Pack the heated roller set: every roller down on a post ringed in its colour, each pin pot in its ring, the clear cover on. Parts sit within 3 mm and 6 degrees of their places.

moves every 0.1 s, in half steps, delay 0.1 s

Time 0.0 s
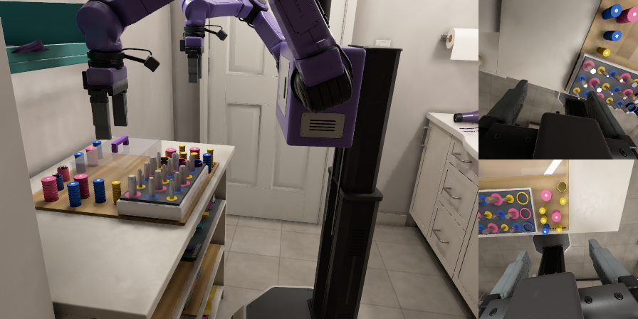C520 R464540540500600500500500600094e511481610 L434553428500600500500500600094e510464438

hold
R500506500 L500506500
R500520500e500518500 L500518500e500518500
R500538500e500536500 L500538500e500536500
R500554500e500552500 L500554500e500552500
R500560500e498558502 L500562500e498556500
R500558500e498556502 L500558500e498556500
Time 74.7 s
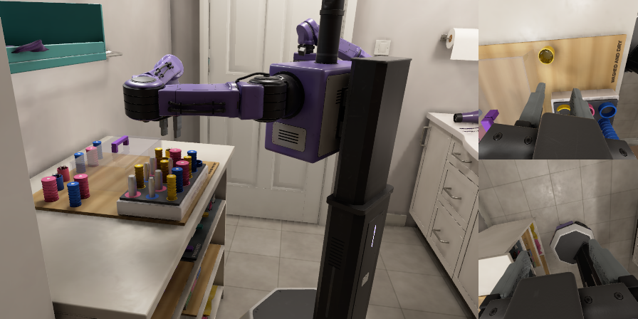C520 R567553629500600500599500485094e642534617 L443588538500600499589500455041e445540455

L484556549502594500500
L482546541500590500500e500540540
L485530525500564502500e501528526
Le501520512
L498504504502512502500
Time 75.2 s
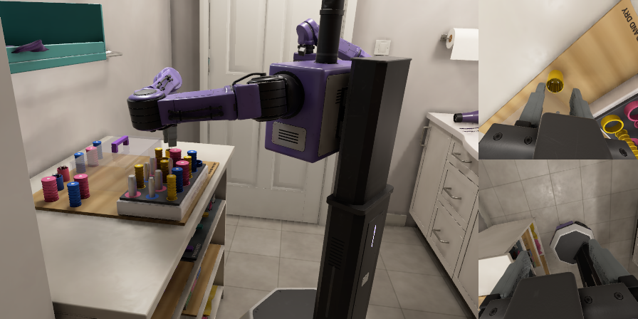C520 R567553629500600500599500485094e642535617 L440598548501600499545499411041e444549465

L500500500
hold
hold
L500508502
L500516502
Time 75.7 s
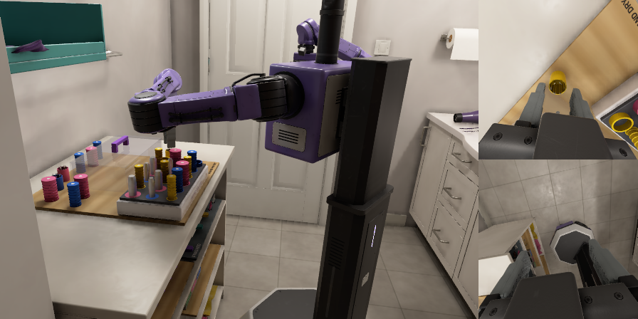C520 R567553629500600500599500485094e642535617 L440599548500600500540500408041e444550465

L502528502
L500536500
L500538500
L500534500
L500526500
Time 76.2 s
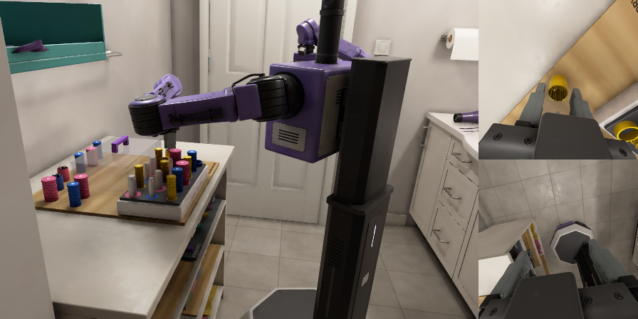C520 R567553629500600500599500485094e642535617 L440603549500600500540500409041e445552465

L500516500
L500508500
hold
hold
L500500500500500498486
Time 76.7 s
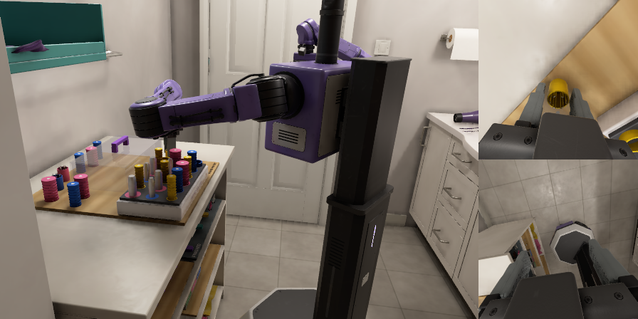C520 R567553629500600500599500485094e642535617 L440608549500600500540500409041e445553465

hold
hold
L500500498500500500500
L500496498500500500494
L500482496
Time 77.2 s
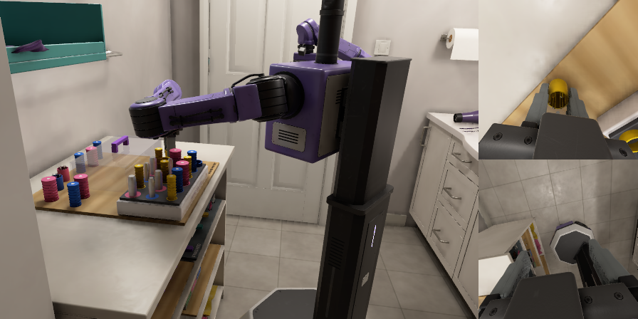C520 R567553629500600500599500485094e642535617 L440608549500600500540500409031e445553465

L503462488500496500500e498488490
L504440462500492500500e498474464
L505428430500486500500e501464436
L507430398500482500500e511462402
L510440378498478500500
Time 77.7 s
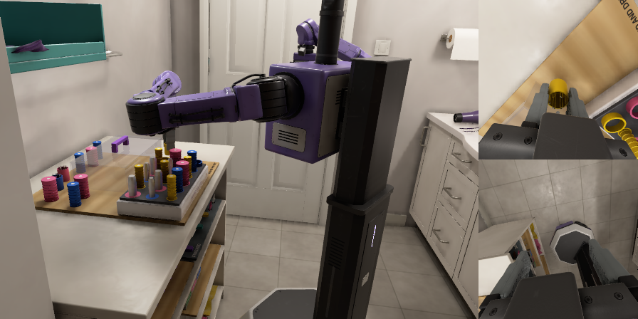C520 R567553629500600500599500485094e642535617 L440600544500600501544500410031e445550460

L510454370498478500500
L510468372498478500500
L509484394498484498500
L508496418498488498500
L504504452
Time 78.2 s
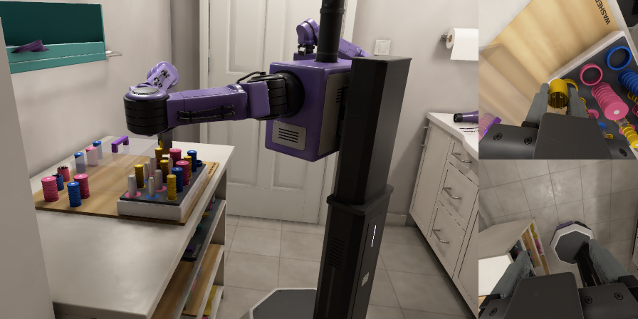C520 R567553629500600500599500485094e642534617 L442590518500600501557501418031e451543436

hold
hold
hold
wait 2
L500504500
L500508500
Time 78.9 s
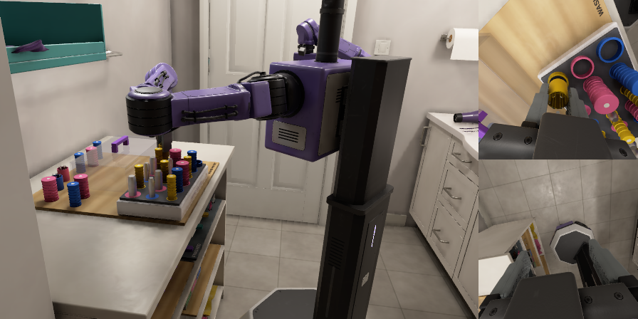C520 R567553629500600500599500485094e642534617 L442591514500600500558500419031e453542431

L500514500
L500516500
L500518500
L502520500
L502518500
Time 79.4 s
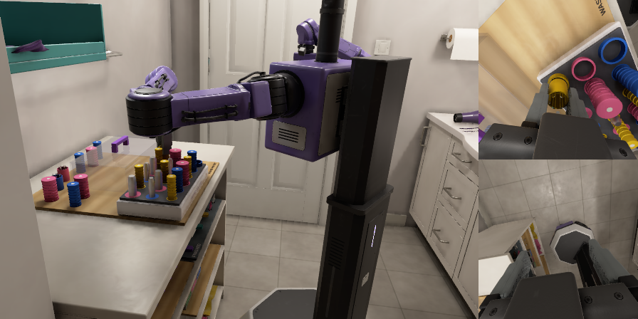C520 R567553629500600500599500485094e642534617 L442593514500600500558500419031e453542431

L500514500
L500508500
L500504500500500500510
L500502500500500500506
L500498498500498500500
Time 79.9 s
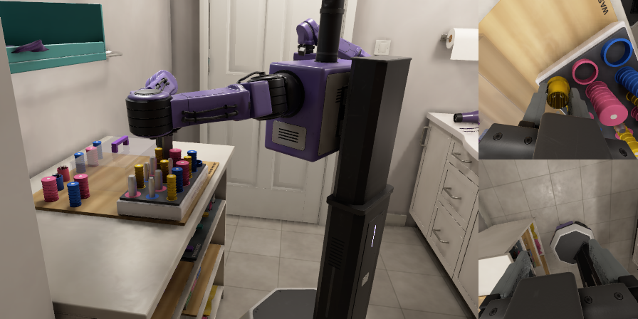C520 R567553629500600500599500485094e642534617 L442596514500600500558500419035e454543430

L498480496500494500500
L494458496500490500500e502500494
L486432497500490500500e496492502
L472420503500496500500e491490516
L441422519500506500500e480490535
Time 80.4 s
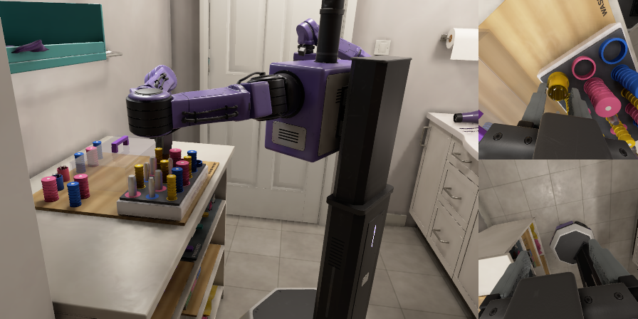C520 R567553629500600500599500485094e642534617 L442592513500600500561500421037e454542430

L408438538500514500508
L383464553500520500500
L371486558500524500500
L367506558500526502500e467516597
L363516554500526502500e473520599
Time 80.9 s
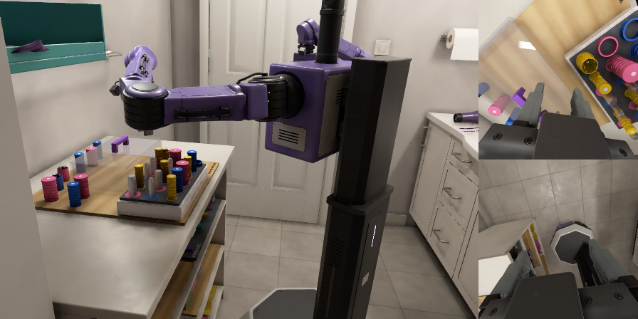C520 R567553629500600500599500485094e642534617 L424579520501600500555499416045e448541442

L360524541500524502500e479524601
L357528525502518502500
L360534499500504502500
L365538474500488504500
L379538442500476504500
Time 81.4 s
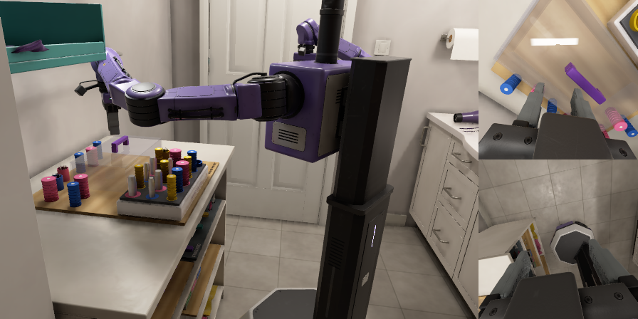C520 R567553629500600500599500485094e642534617 L398583529501600500542499409045e444544462

L394536417500470504500e499504522
L413536390500472504500e501510488
L434534375500476502500e504510460
L455532360500484502500e505514430
L471526356500490502500
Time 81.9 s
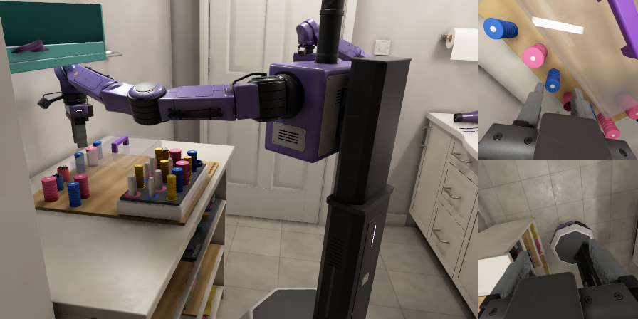C520 R567553629500600500599500485094e642535617 L375591512501600500557499418045e444545466

L487518351500494502500
L501512352
L513506352500496500500
L521504359500494500500
L519500385500494500500
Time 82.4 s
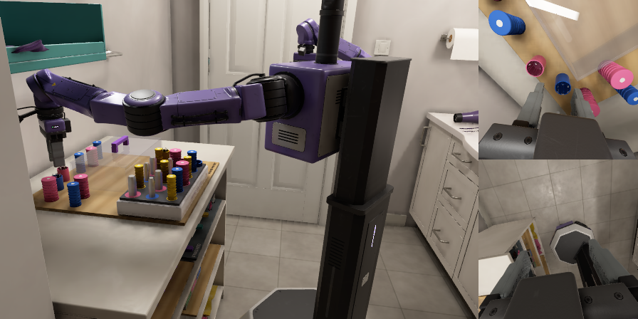C520 R567553629500600500599500485094e642535617 L371595482500600500561500421045e447546446

L518500415500494500500
L510498452
hold
hold
hold
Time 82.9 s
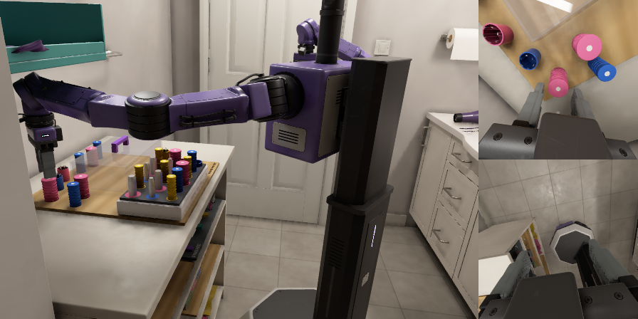C520 R567553629500600500599500485094e642535617 L374595465500600500564501423045e452544433

hold
L500504500
L502510500
L502522500
L500534500
L500546500
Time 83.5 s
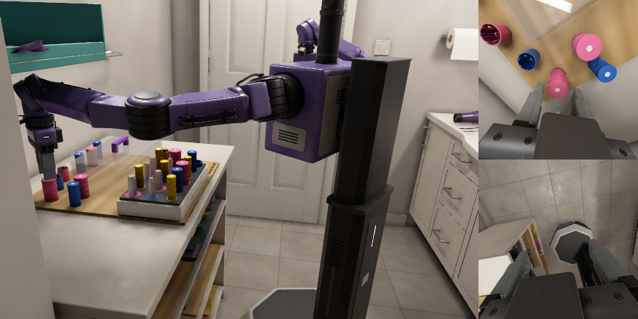C520 R567553629500600500599500485094e642535617 L374596465500600500564500423045e452545433

L500552500e498518504
L500552500e502520502
L500544500
L500532500
L500520500
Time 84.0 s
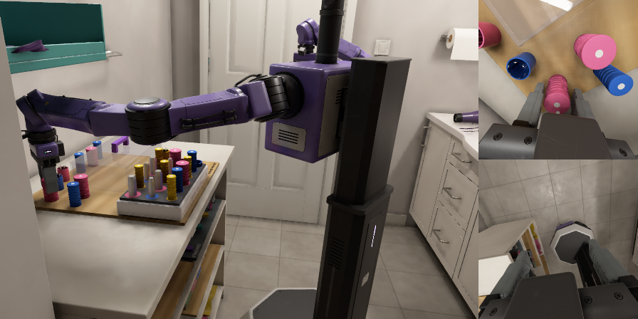C520 R567553629500600500599500485094e642535617 L374606465500600500564500423045e452548434

hold
L500504500
hold
L500500500500500500485
hold
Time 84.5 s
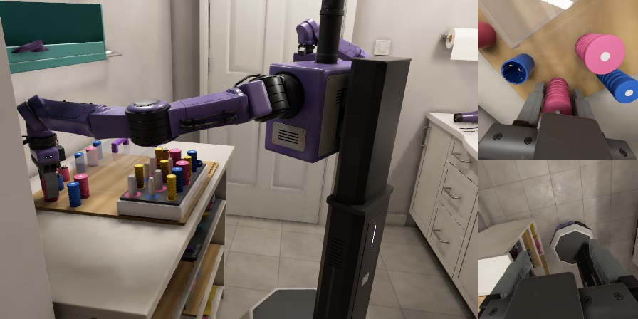C520 R567553629500600500599500485094e642535617 L374608465500600500564500423045e452548434

hold
hold
L502496500500500500492
L502480496
L507460488
L524446463
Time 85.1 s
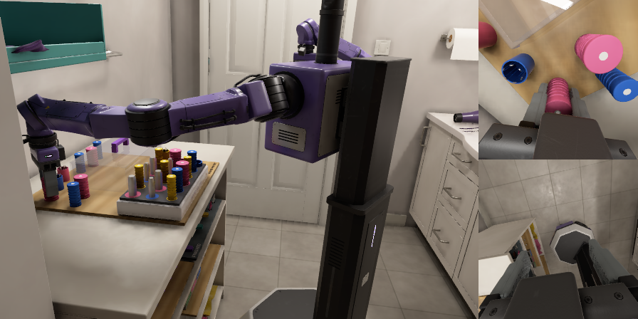C520 R567553629500600500599500485094e642535617 L374608465500600500564500423034e452548434

L547442436
L572448415
L592454412
L611468431
L628480454
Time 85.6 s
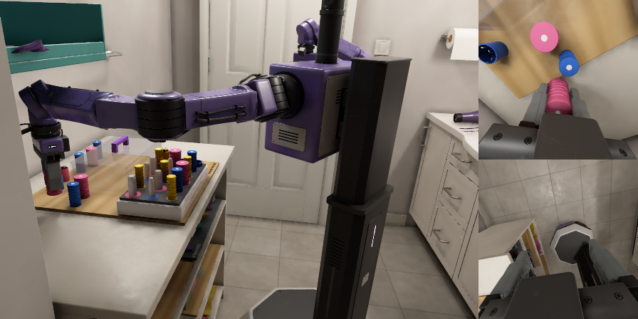C520 R567553629500600500599500485094e642534617 L384597453499600500564501423034e461540419

L641490477e606434425
L647490487e609434437
L645478493e606436451
L637462492
L616442497
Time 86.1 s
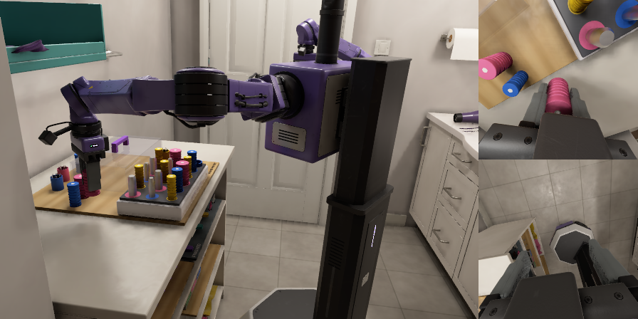C520 R567553629500600500599500485094e642534617 L411594447499600500564501423034e483527404

L594430502
L569436519
L553452533
L538478544
L528498545
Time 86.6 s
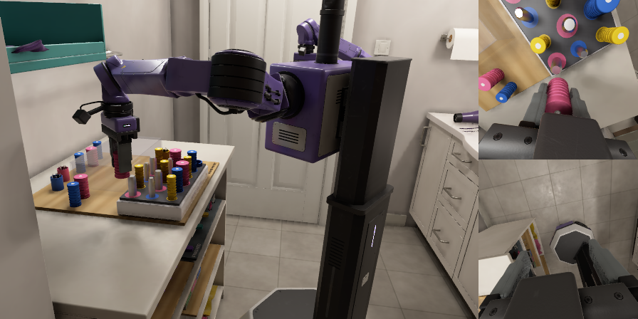C520 R567553629500600500599500485094e642534617 L430582448499600500564501423034e498520399

L516506533500500498500
L509506518
hold
hold
hold
L500504500
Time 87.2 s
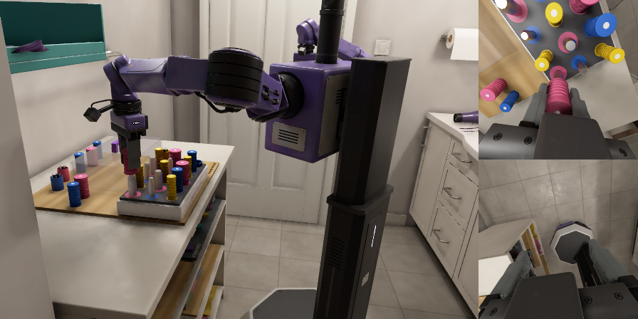C520 R567553629500600500599500485094e642534617 L434582454500600500564500423034e497519400

L500512500
L500524500
L500534498
L500546500
L500554500
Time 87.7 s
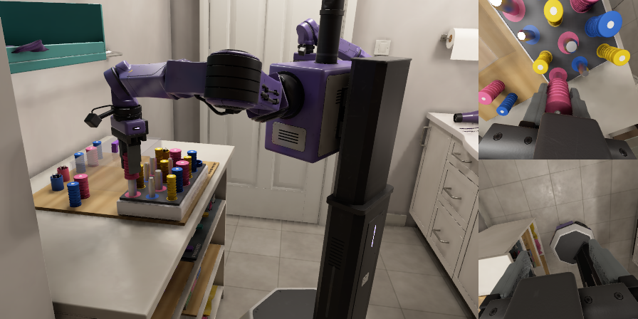C520 R567553629500600500599500485094e642535617 L434586454500600500564500423034e497520400

L500554500
L500548500
L500536500
L500526500
hold
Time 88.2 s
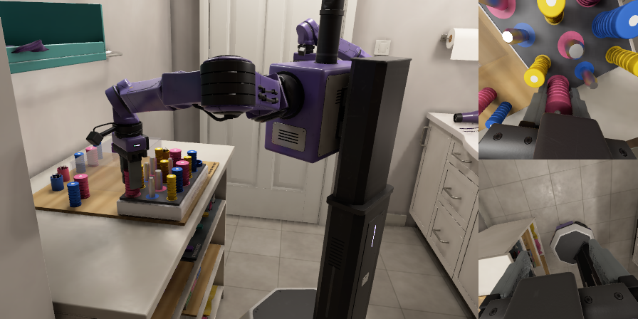C520 R567553629500600500599500485094e642535617 L434596454501600500564500423034e495522400

L500506500500500500510
L500502500500500500506
hold
hold
L498500498500502500500
L490494492500516500500
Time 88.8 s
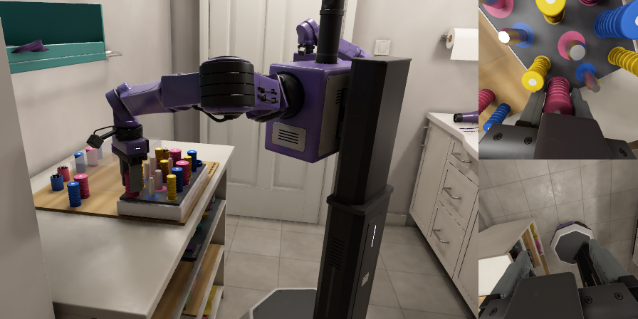C520 R567553629500600500599500485094e642535617 L434597454500600500564500423040e494523400

L479490485500530500500
L463486488500540500500
L448486498500540500500
L427488515500530500500
L410490534
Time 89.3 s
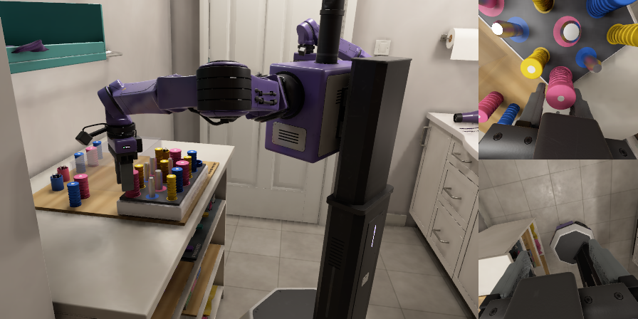C520 R567553629500600500599500485094e642535617 L429595452500600500549500413041e492525400

L390494549500500502500
L377498558500488502500
L369500564500478502500
L367502564500474502500
L365504566500474502500
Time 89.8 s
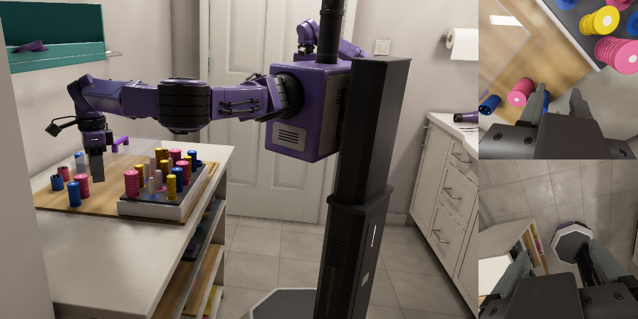C520 R567553629500600500599500485094e642535617 L407594461501600500547500412040e472533409

L367506566500476502500
L369514570e410560630
L377520570e419554642
L403524563e440538627
L432524549
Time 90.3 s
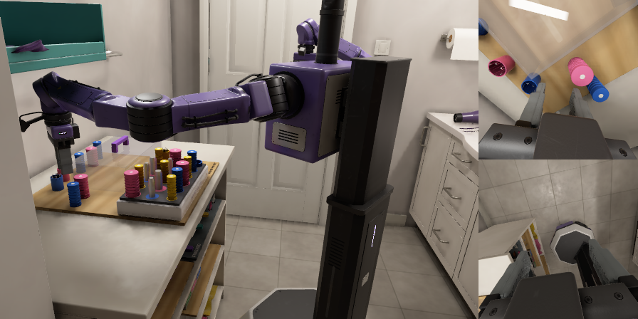C520 R567553629500600500599500485094e642535617 L382595474501600501558500419040e452546434

L463514528
L481506511
hold
hold
hold
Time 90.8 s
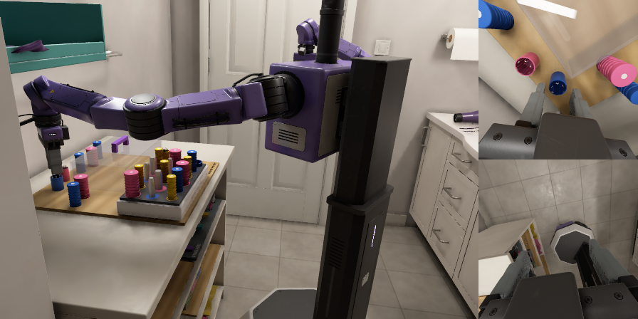C520 R567553629500600500599500485094e642534617 L371599482501600500559500419040e447548447

L500500500
L500504500
L500510500
L500522500
L500532500
L500538500
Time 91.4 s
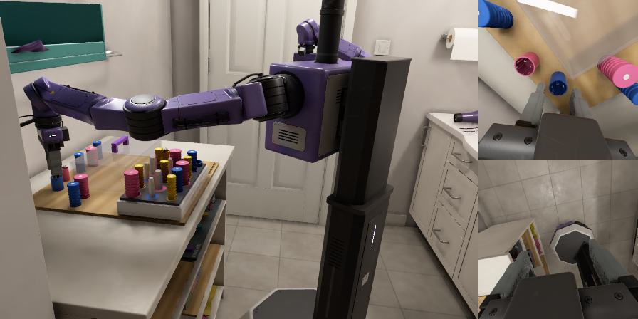C520 R567553629500600500599500485094e642534617 L371600482500600500559500419040e447549447

L500538500
L500530500
L500522500
hold
hold
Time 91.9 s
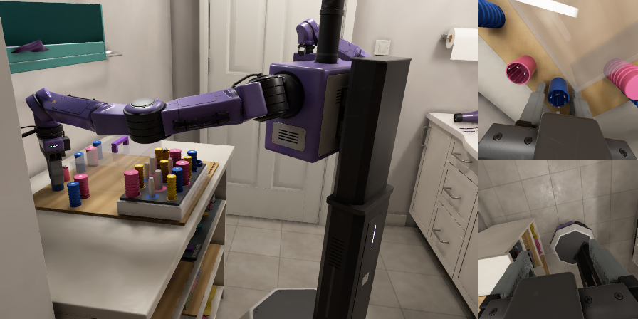C520 R567553629500600500599500485094e642534617 L371607482500600500559500419040e447551447

hold
L500500498500500500487
hold
hold
L500500500500500500494
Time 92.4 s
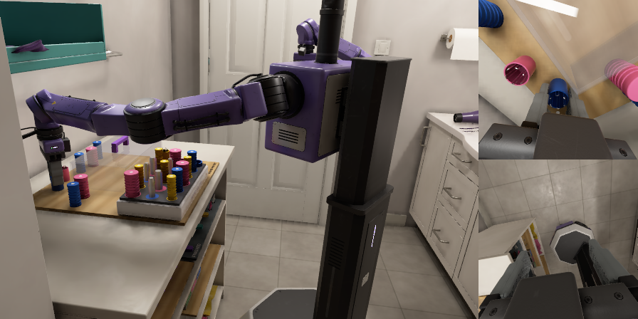C520 R567553629500600500599500485094e642534617 L371608482500600500559500419031e447551447

L500498500
L500484498
L502468490
L512454461
L523450427e523482431
L539454398e539478404
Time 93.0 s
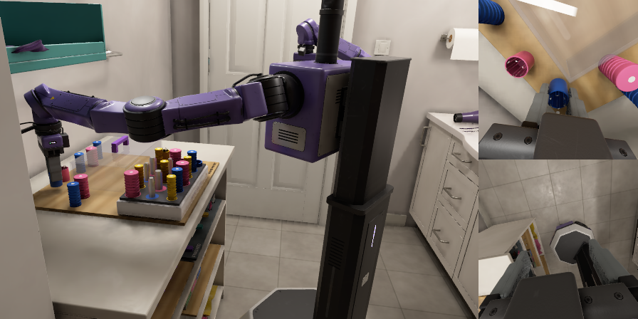C520 R567553629500600500599500485094e642534617 L371603479500600500559500419031e448549445

L552458380500498498500
L566466377
L582474382500496498500
L603484399
L620490416500496498500
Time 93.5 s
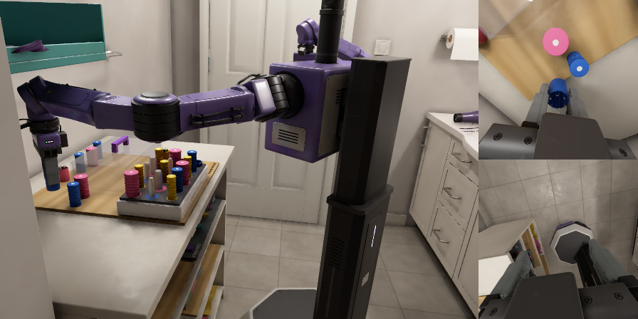C520 R567553629500600500599500485094e642534617 L381596457499600500560500420031e458542423

L635496436500496498500
L640496453e618424425
L642490467500496498500e617428441
L635478474
L621460484
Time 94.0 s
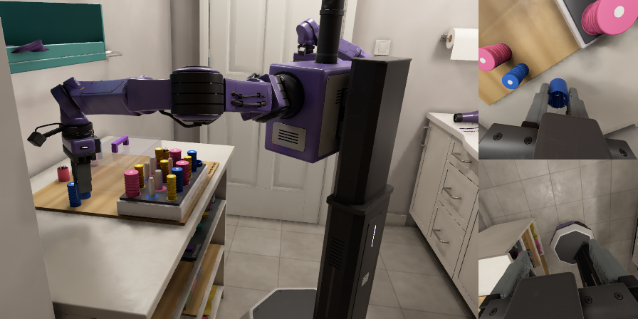C520 R567553629500600500599500485094e642534617 L410593443499600500562500422031e481527405

L604442495502498496500
L584428510
L569422529500496498500
L561432557
L560446585500496498500
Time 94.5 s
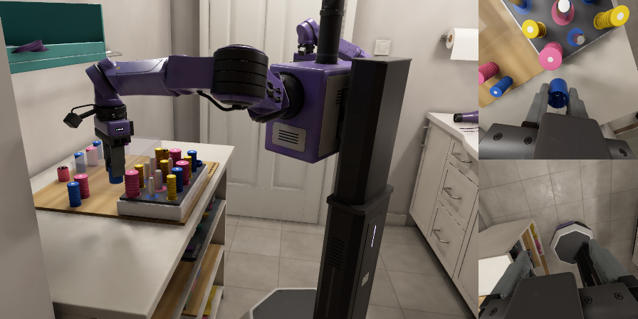C520 R567553629500600500599500485094e642535617 L429581444499600500564500423031e499518400

L561466609
L562482623502496498500e465482516
L562494631
L564502635502496500500e427516519
L566502637502494498500e401550521
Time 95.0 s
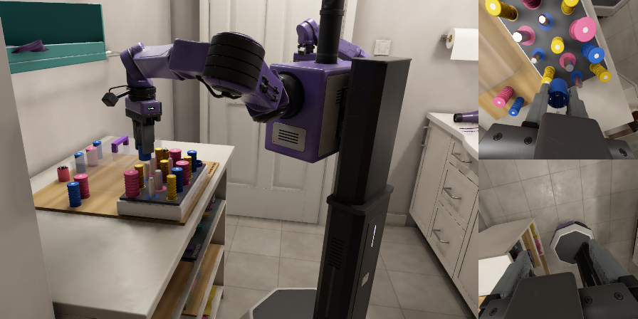C520 R567553629500600500599500485094e642534617 L442575466500600499565500424031e497514402

L566502637502492498500e378582530
L566500635502490498500e361602552
L566504633500488500500e352616575
L568514629500488500500e359616599
Re500500502 L568528623500488500500e376600614
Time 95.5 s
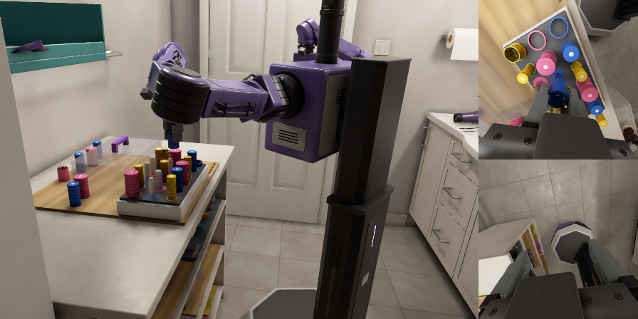C520 R567553629500600500599500485094e642535617 L455576493501600500570499429031e473529410

L563550601e411568598
L555568573502496502500e449546570
L540572538502504502500e478528533
L527564511502510500500e498518506
L514542499502510500500e504506494
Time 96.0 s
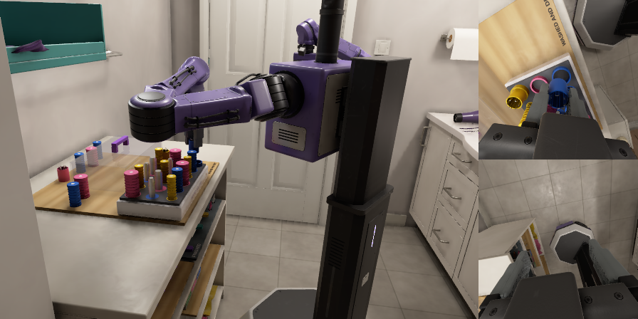C520 R567553629500600500599500485094e642534617 L467587510500600500572500430031e455544428

L506522496
hold
hold
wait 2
L500504498
L500508498
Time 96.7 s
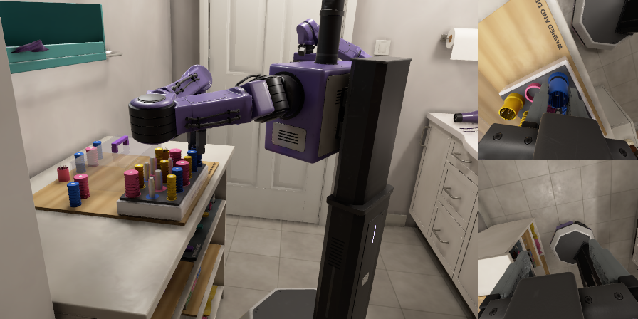C520 R567553629500600500599500485094e642535617 L468591510500600500569501428031e456545427

L500514498
L500516500
L498518500
L500518500
L500516500
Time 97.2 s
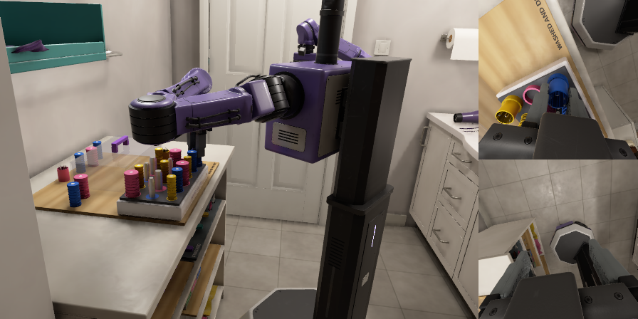C520 R567553629500600500599500485094e642535617 L468594510500600500569500428031e456545427

L500514500
hold
L500504500500500500510
L500502500500500500506
hold
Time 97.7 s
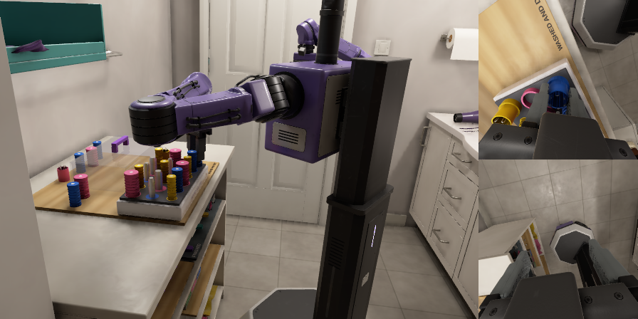C520 R567553629500600500599500485094e642535617 L468596510500600500569500428038e456546427

hold
L500496500500502500500
L502480500500506500500
L502460500500510500500
L500442502
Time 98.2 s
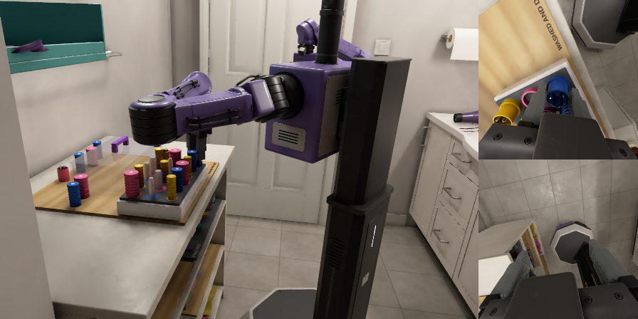C520 R567553629500600500599500485094e642535617 L468595510500600500568500427037e456545427

L492434504
L467438516500500498500
L440448531500494498500
L408462548498488500500e469514553
L383474555498482500504e469520559
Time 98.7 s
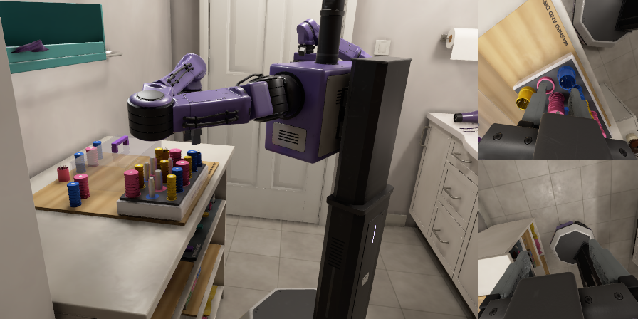C520 R567553629500600500599500485094e642535617 L462583513500600500567500426037e454543430

L367486552500476500500e473520559
L362494546500472500500e477518553
L356500535500468502500
L355504527500466502500
L353508517500464502500
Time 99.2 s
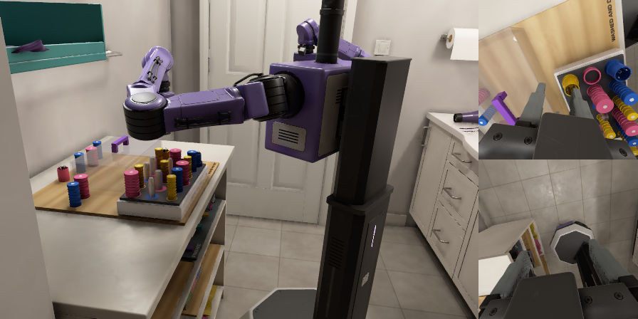C520 R567553629500600500599500485094e642535617 L438580522501600500578499437041e448547442

L351510509500464502500
L352510499500464504500
L350512491500464504500
L353514477500466504500
L355520465500468502500
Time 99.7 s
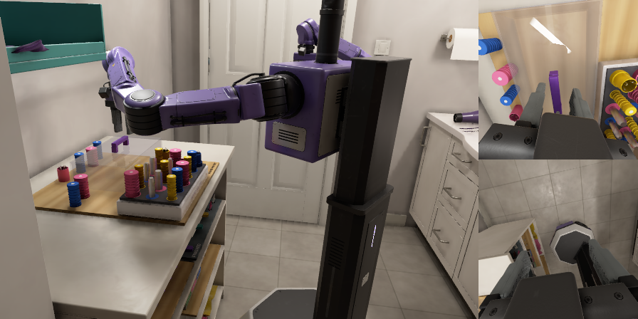C520 R567553629500600500599500485094e642535617 L405582524501600500592499461041e445547453

L364526448500472502500
L373534432500476502500e498506538
L388542421500482504500e499508528
L404548415500486504500e499510522
L424552416500490504500
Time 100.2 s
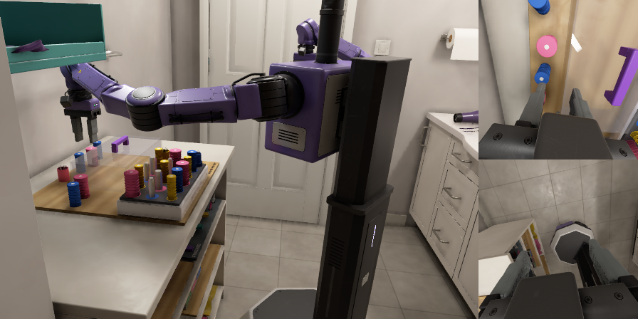C520 R567553629500600500599500485094e642535617 L379588513502600500597499478041e444547462

L440554421500492502500
L457550432
L471542445
L484528465
hold
